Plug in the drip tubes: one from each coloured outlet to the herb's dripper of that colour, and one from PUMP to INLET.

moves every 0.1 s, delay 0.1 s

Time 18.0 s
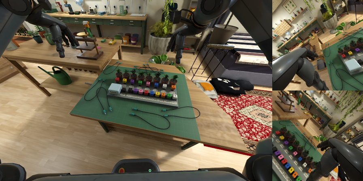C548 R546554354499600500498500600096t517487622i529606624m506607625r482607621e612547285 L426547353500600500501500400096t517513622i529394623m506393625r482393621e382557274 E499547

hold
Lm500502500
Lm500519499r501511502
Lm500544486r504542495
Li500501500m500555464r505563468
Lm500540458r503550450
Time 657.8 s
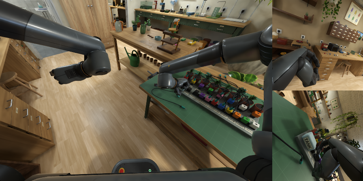C548 R579618353556582485561471573014t518525608i526568609m506544575r487540567e584522300 L417570336437555555572514568000t514457605i524450607m506456570r487459562e415499280 E499547

R500498500504500505500e515502493 Lt506477483i498520482m500500497r500500497
R500498499507500509500i500495500 Lt505485490i499513489m500500497
R502498499509501511500 Lt501513508i501487510m500500497r500499498
R502497500511501513500 Lt500514508i501485510m500501501r500500501
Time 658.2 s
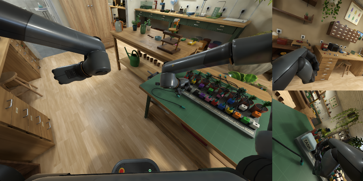C548 R579617354546589493565472570006t518530608i525562609m506544575r487540567e591521296 L417570336437555555572514568000t513449601i524458601m506456567r487459559e415499280 E499547

R501497500512501513500t500499499i500497499m500500499r500500499 Lt500513507m500501505r500501504
R501497500512501513500t500499500i500499500m500500499r500500499 Li501491504m500500506r500501505
R501498500512501513500t500501499i500498499 Lt501502501i500499501m500500501r500500501
R501498500512502513500t500501500i500501500m500500501r500500501 Lt503489494i499510494
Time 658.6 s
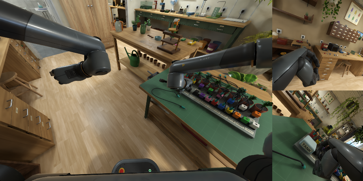C548 R579616354528596509572473564005t518530607i525560608m506544574r487540566e600521288 L417570336437555555572514568000t513461607i525446609m506456571r487460563e415499280 E499547

R501498501513502513500m500500501r500500501 Lt506479486i499519485m500500497r500499498
R501499501512501512500i500502501 Lt507475481i499522480m500500497r500500497
R501500500510501509500 Lt506482487i499516486m500500497r500500497
R501500500507501506500 Lt501513507i501488509m500500497r500500497
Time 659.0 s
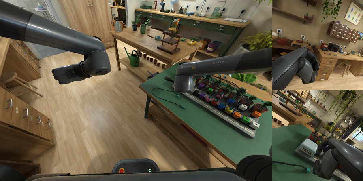C548 R579616355512596526577475558005t518531607i525562609m506544575r487540567e607522281 L417570336437555555572514568000t514447599i524460598m506456568r487459560e415499280 E499547

Lt500514509i501485511m500500501r500500501
Lt500513507m500500504r500500504
Lt500509504i501491504m500500506r500500505
Lt501501500i500500499m500500498r500499499
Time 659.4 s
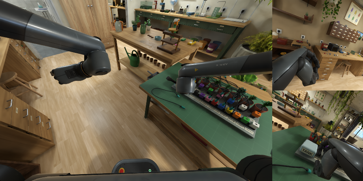C548 R579616355509595528578475557005t518531607i525562609m506544575r487540567e608522280 L417570336437555555572514568000t513460607i525446609m506456570r487459563e415499280 E499547

R501506498 Lt503487493i499512492m500500497
R503518495 Lt506477485i499520484
R504528492500499499500 Lt507477483i499520483m500500497r500499497
R504532492 Lt505486490i499512490
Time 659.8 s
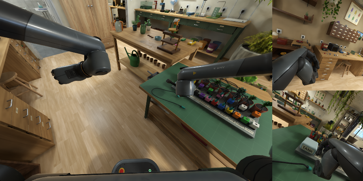C548 R580623353510595528578475558005t518531607i525562609m506544575r487540567e607525283 L417570336437555555572514568000t514447599i524460599m506456567r487458559e415499280 E499547

R501529495 Lt500514508i501486510r500500499
R497521503 Lm500501503r500501503
R494514508 Lt500513507m500501506r500502505
R495509507 Lt501504502i500497501m500500505
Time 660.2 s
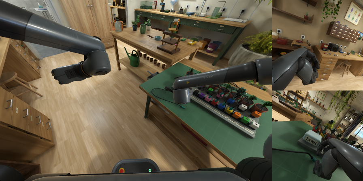C548 R580632353510595528577475558005t518531607i525562609m506544575r487540567e605529288 L417570336437555555572514568000t512455605i524451607m506456567r487458560e415499280 E499547

R497506504 Lt502497498i500503497m500499499r500500499
Lt504485490i499514489r500499498
Lt505481487i499517486m500500497r500500497
Lt503488492i499511492m500500497r500499497
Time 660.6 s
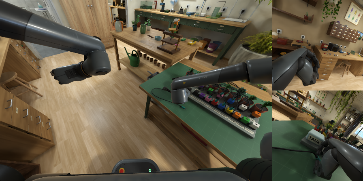C548 R578634355510595528577475558005t518531607i525562609m506544575r487540567e603531291 L417570336437555555572514568000t513451601i524455602m506456568r487459560e415499280 E499547

Lt503497499i500502499m500500497
Rt500505501i500495500 Lt500513508i501487509
R500500500500500502500 Lm500500503r500501503
Rt500504500i500495500 Lt500509504i500492505m500500505r500501504
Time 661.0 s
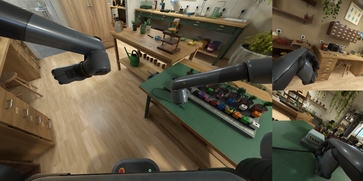C548 R579634355509596528578476558001t518534608i525559609m506544575r487540567e603531290 L417570336437555555572514568000t512456605i524450606m506456566r487458559e416499280 E499547

Rt500501498i500498498
Rt501507496i499492495m500500497r500500498 Lt502491494i499509494
Rt502513493i499487492r500500497 Lt506480487i499518486m500500499r500500499
Rt503515492i499486491m500500497r500500497 Lt507475482i498521480m500500497r500499498
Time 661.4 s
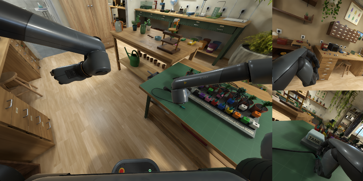C548 R578634355508596528578476558000t517535607i525557608m506544573r487540565e603531290 L417570336437555555572514568000t513454603i524452604m506456570r487459561e415499280 E499547

R500494500501501501500t503515493i499485491m500500497r500500497 Lt506483489i499515488r500500497
R501484500m500500497r500500497 Lt500513508i501487510m500500497r500499497
R505477501501504503500m500500497r500500497 Lm500501500r500500501
R511477503503510506500m500500497r500500497 Li501487508m500501504r500501504
